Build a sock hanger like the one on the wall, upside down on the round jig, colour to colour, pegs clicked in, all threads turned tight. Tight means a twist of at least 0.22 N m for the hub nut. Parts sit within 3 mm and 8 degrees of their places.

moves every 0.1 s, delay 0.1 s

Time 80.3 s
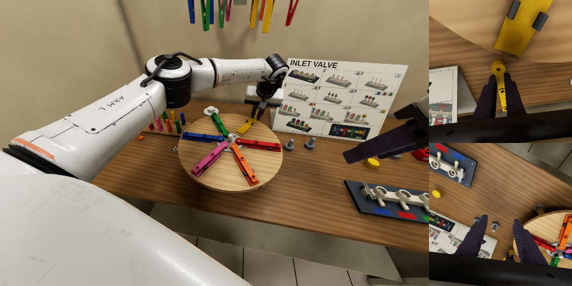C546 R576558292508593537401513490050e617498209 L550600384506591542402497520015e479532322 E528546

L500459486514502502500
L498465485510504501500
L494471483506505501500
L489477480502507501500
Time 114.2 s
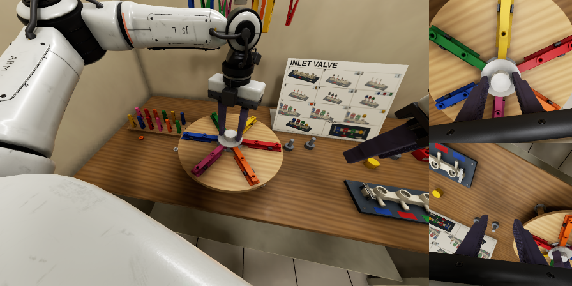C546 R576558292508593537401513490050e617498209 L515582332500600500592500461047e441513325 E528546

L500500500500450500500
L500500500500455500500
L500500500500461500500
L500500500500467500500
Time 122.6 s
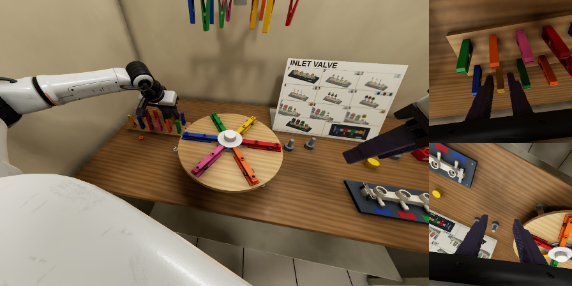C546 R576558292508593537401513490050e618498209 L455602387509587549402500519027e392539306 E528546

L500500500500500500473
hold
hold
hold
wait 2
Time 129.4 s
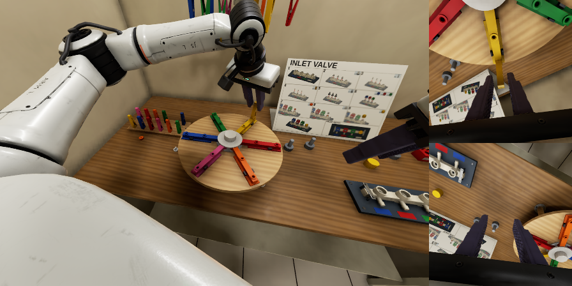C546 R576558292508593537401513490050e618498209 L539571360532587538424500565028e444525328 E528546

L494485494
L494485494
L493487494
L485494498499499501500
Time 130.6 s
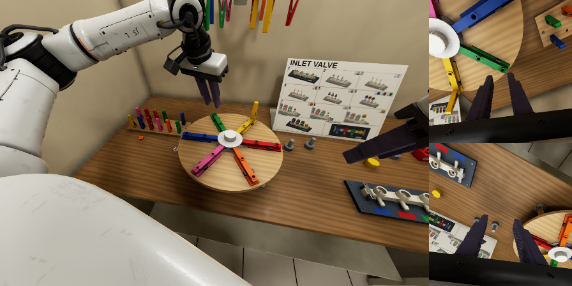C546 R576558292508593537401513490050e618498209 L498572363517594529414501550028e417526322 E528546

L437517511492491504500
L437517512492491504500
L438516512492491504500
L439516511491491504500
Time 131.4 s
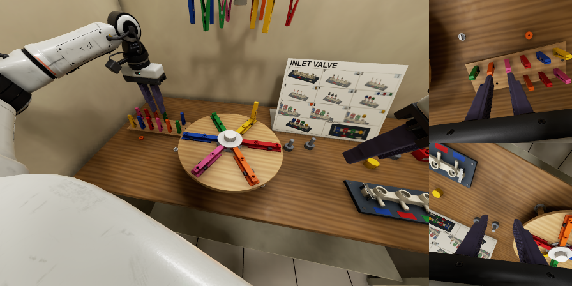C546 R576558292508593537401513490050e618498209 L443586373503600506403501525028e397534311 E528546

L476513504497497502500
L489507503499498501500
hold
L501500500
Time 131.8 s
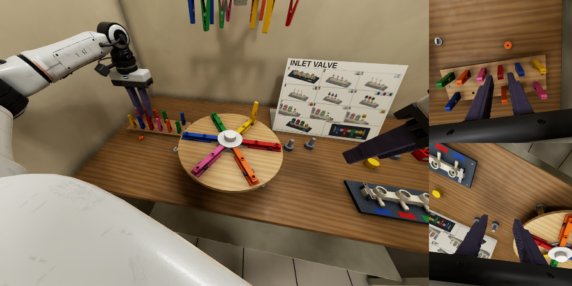C546 R576558292508593537401513490050e618498209 L430591375501600500402501518028e395536310 E528546

hold
hold
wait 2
L501499500
hold
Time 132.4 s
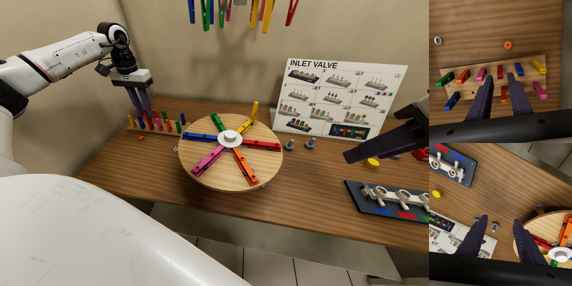C546 R576558292508593537401513490050e618498209 L431591375500600500402500518028e395536310 E528546

hold
hold
L500507500
L500514500500501500500
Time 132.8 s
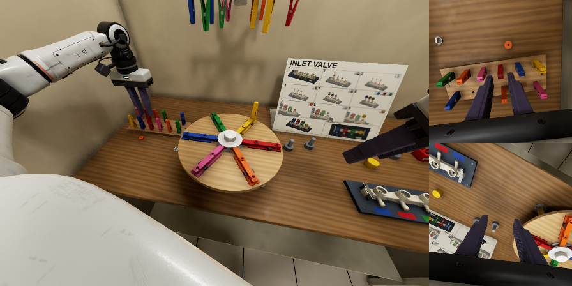C546 R576558292508593537401513490050e618498209 L431591375501600500402500518028e395536310 E528546

L499520499
L500521500e498501497
L500520500
L500515500500501500500
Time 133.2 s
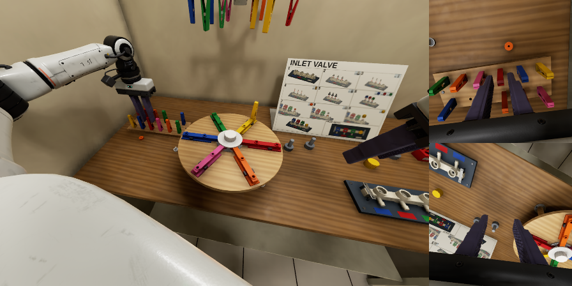C546 R576558292508593537401513490050e618498209 L431600375500600500402500519028e395537309 E528546

L500509500
L500503500
hold
L500500500500499500472
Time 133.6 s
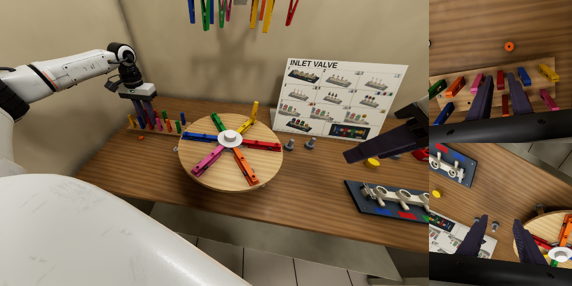C546 R576558292508593537401513490050e617498209 L431603375500600500402500520028e395537309 E528546

hold
hold
hold
hold
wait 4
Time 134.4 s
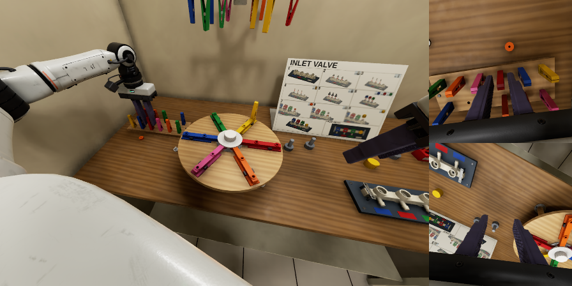C546 R576558292508593537401513490050e617498209 L431603375500600500402500519028e395537309 E528546

hold
hold
hold
L500488500
L500475500
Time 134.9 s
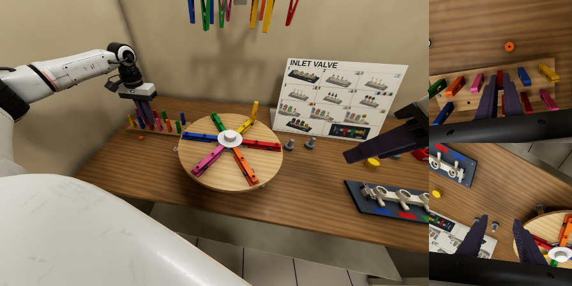C546 R576558292508593537401513490050e618498209 L431603374500600500402500519011e395537309 E528546

L500461499
L502452498
L511454492500496501500
L522464485500491501500
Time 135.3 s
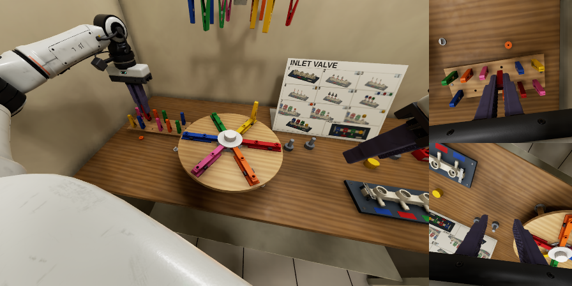C546 R576558292508593537401513490050e618498209 L432585374501600500402501518011e395534310 E528546

L531477479500487500500
L538487474499484499500
L546490469499481499500e508493506
L552490465499479500500e512490508
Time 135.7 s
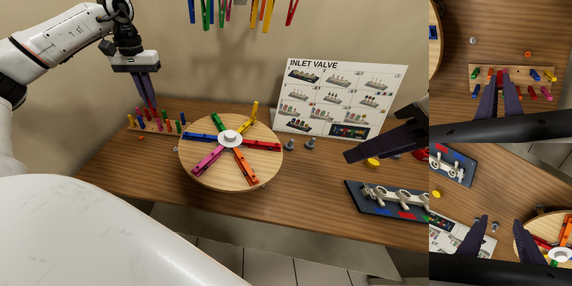C546 R576558292508593537401513490050e618498209 L447575364500600501400500497011e398531311 E528546

L555490464499478500500
L556490465499477499500
L558490467499477499500
L559490469499477499500
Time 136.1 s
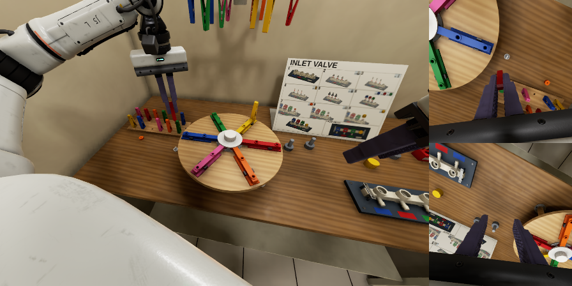C546 R576558292508593537401513490050e617498209 L471570348499600501407500463011e405527316 E528546

L561490472499476499500e542482516
L562489475500476499500e546479513
L562489479500477499500
L563489481500477499500
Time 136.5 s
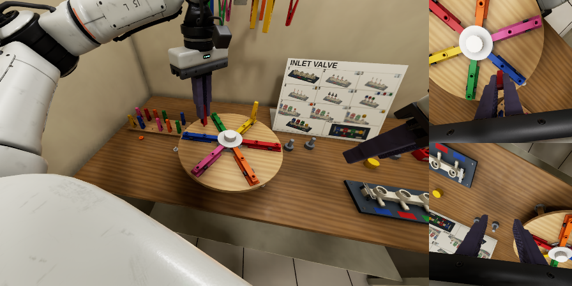C546 R576558293508593537401513490050e617498209 L498566336499600500425499433011e424519323 E528546

L565489484500477499500
L565490486500477499500
L565491488501477499500
L564493489501477499500e560487485
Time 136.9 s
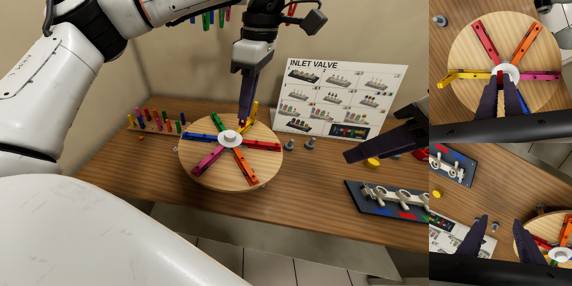C546 R576558292508593537401513490050e617498209 L526561329499600499453499412011e451512325 E528546

L560506490501479499500
L551520492501482498500
L530528497501489498500
L511526500500496499500
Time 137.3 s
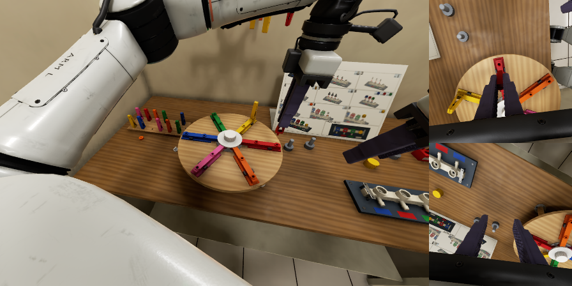C546 R576558292508593537401513490050e617498209 L550565325499600500480500402011e476511318 E528546

L501516501
hold
hold
hold
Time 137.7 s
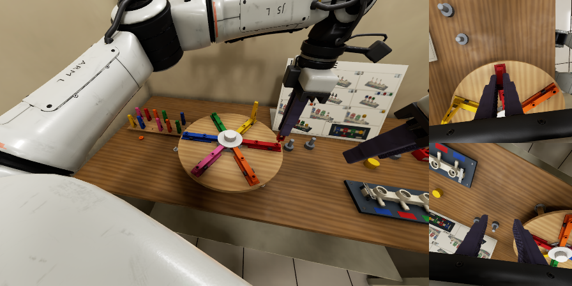C546 R576558293508593537401513490050e617498209 L552571325500600500482500402011e478514319 E528546

hold
hold
L499500501
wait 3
L500505500
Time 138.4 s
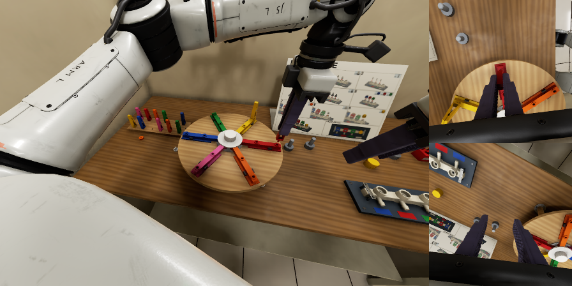C546 R576558292508593537401513490050e618498209 L551571325500600500482500402011e477514319 E528546

L500511499
L500513500
L500513500
L500514500
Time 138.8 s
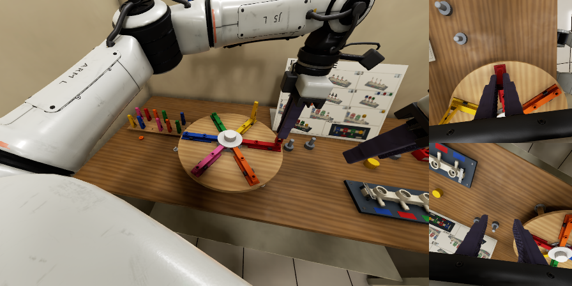C546 R576558292508593537401513490050e618498209 L551574325500600500482500402011e477516319 E528546

L500516501
L500515501
hold
hold
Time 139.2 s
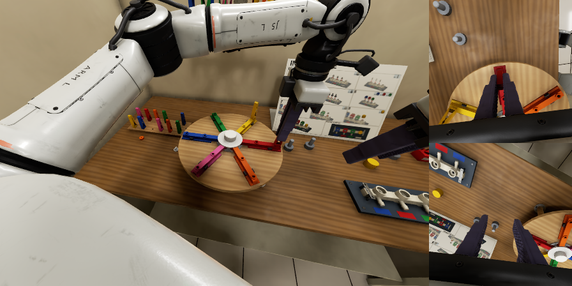C546 R576558293508593537401513490050e618498210 L552577325500600500482500402011e477517320 E528546

L500505501
L500499501
L500498500
hold
hold
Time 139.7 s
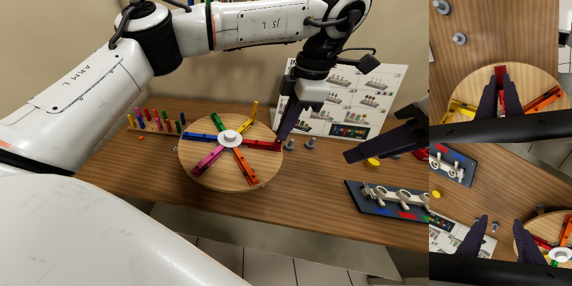C546 R576558292508593537401513490050e617498209 L551576325500600500482500402011e477516320 E528546

hold
L500499500500500500516
hold
hold
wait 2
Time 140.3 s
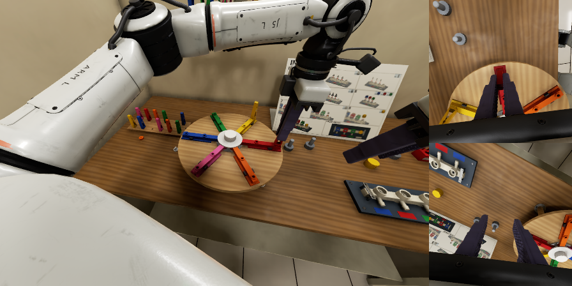C546 R576558292508593537401513490050e617498209 L551576325500600500482500402011e477516320 E528546

hold
hold
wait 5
L500489500
L500475499
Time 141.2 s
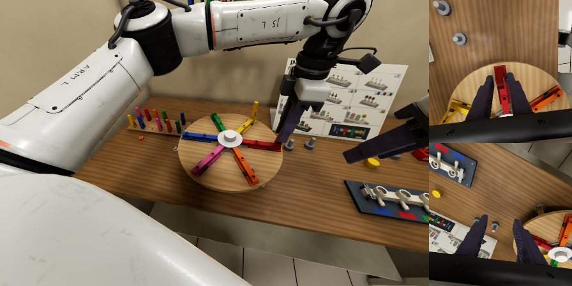C546 R576558292508593537401513490050e617498209 L551576325500600500482500402027e477516320 E528546

L498463498
L491460497500497500500
L471475491500490500500
L450495485500484500500
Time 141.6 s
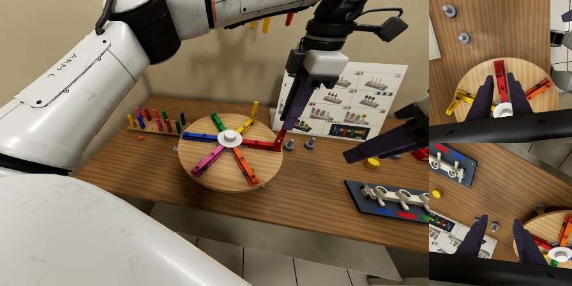C546 R576558293508593537401513490050e617498209 L550562324500600500483500401027e476510317 E528546

L438507481500481500500e437495513
L435511480499480501500
L434513480499479501500
L434514482499478501500
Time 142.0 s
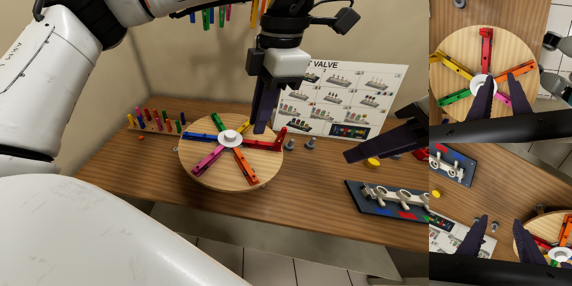C546 R576558292508593537401513490050e618498209 L525562317501600501510501401027e451507322 E528546

L433515488499477501500
L433515497499475501500
L435516510499473501500e435519483
L438516523499473501500e440523479
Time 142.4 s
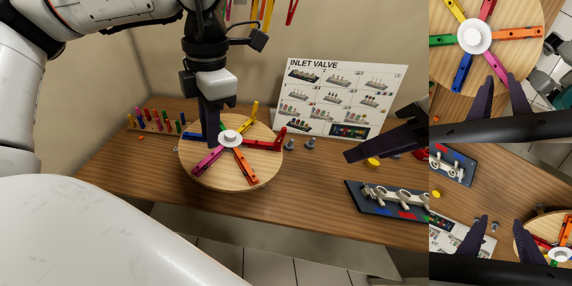C546 R576558293508593537401512490050e618498209 L496568312501600501544501410027e422512320 E528546

L446516537499474501500e452525480
L454516548499474501500
L462515556500476501500
L468514560500478501500
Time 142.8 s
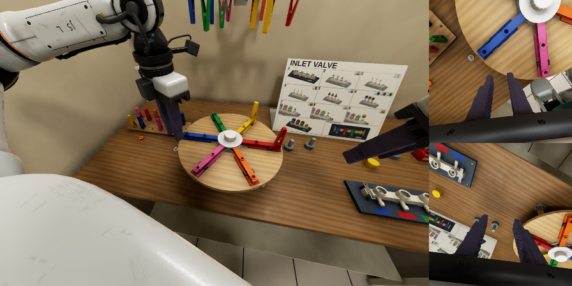C546 R576558292508593537401513490050e618498209 L473575327501600500576499435027e400523312 E528546

L472513563501479501500
L473514564501479501500
L473517562501479501500e509500507
L475521557501481501500
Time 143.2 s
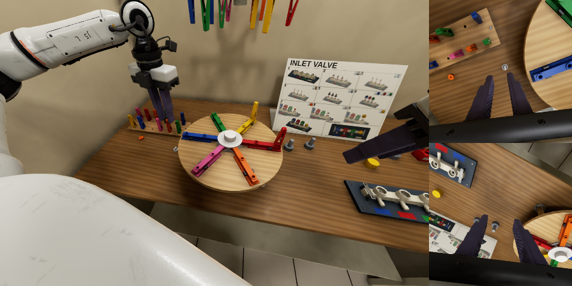C546 R576558292508593537401513490050e618498209 L460580353500600499593499463027e399527312 E528546

L484523539502488501500
L493524519502494500500
L497516507
hold
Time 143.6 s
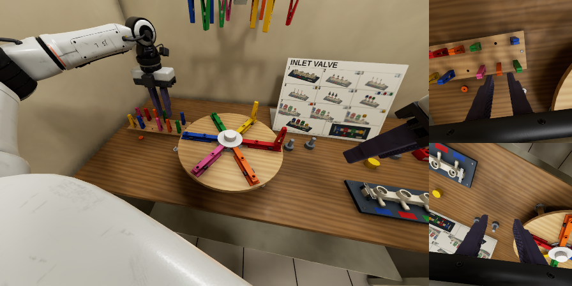C546 R576558292508593537401513490050e617498209 L453589370500600499598500481027e403528314 E528546

hold
hold
hold
L500507500
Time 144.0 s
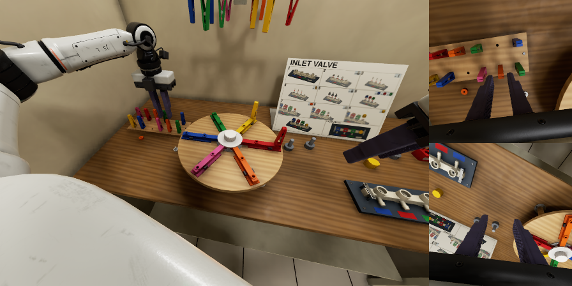C546 R576558292508593537401513490050e617498209 L452591370500600500598500482027e402529314 E528546

L501514501
L501519501
L501521501
L500520500
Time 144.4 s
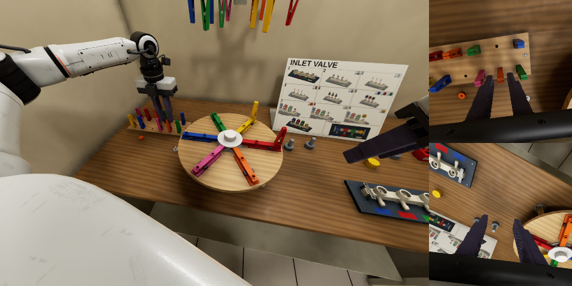C546 R576558292508593537401513490050e617498209 L452597371500600500598500482027e402530315 E528546

L500516500500501500500
L500509500
hold
hold
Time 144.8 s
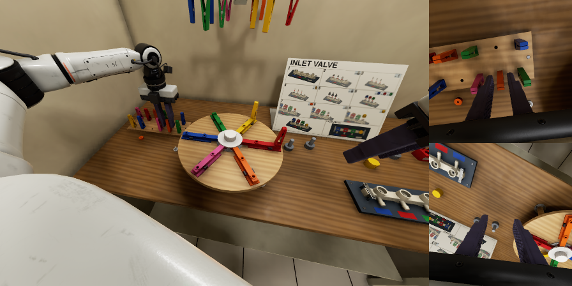C546 R576558292508593537401513490050e617498209 L452603371500600500598500481027e402532315 E528546

L500499500500500500473
hold
hold
hold
hold
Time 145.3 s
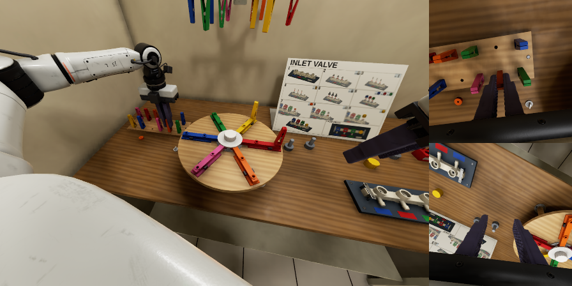C546 R576558292508593537401513490050e617498209 L452603371500600500598500481011e402532315 E528546

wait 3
L500488500
L501473500
L502455497500499501500
L504442492e504479499
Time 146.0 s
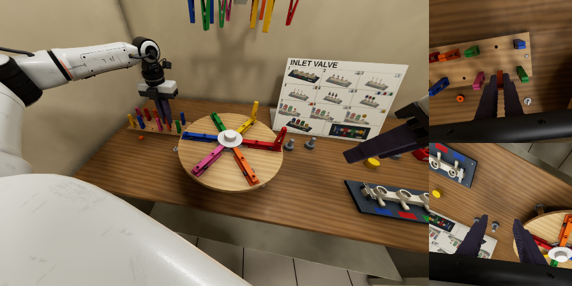C546 R576558292508593537401513490050e617498209 L453597371500600500598500481011e402531315 E528546

L512442478499497500500e502481498
L521451464499494500500e501484497
L528469453499492500500
L533484445499491500500
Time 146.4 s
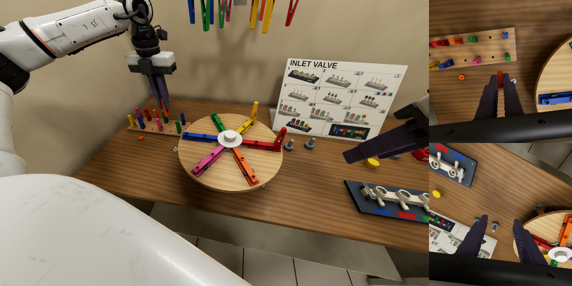C546 R576558293508593537401513490050e618498209 L458573362500600501599500486011e403523314 E528546

L536494442499490500500
L539499442499490500500
L544501445498490500500e521485509
L548501448498490499500e529480511
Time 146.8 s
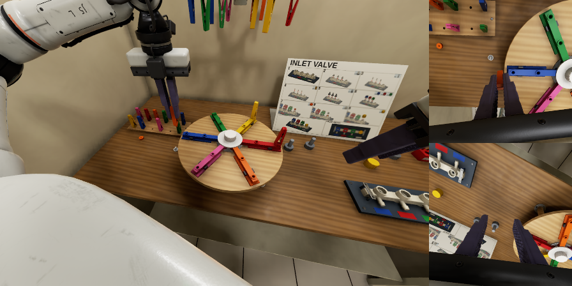C546 R576558292508593537401513490050e618498209 L473569337499600502600501500011e405520314 E528546

L551500452499490499500e537478512
L554500455499490499500e547478512
L558500459499490499500e555478510
L560500462499490499500e560479506
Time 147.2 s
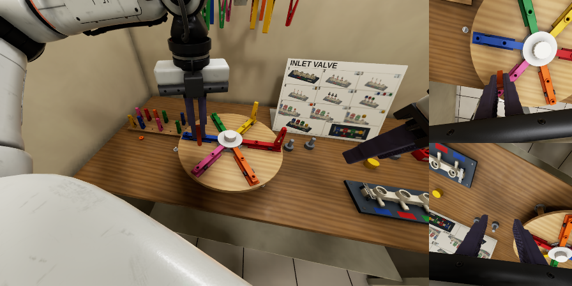C546 R576558292508593537401513490050e618498209 L495568316499600501599501515011e422510319 E528546

L561501464499490499500e562481501
L558502466499491498500e560485496
L543506475499493498500
L526510485499496499500
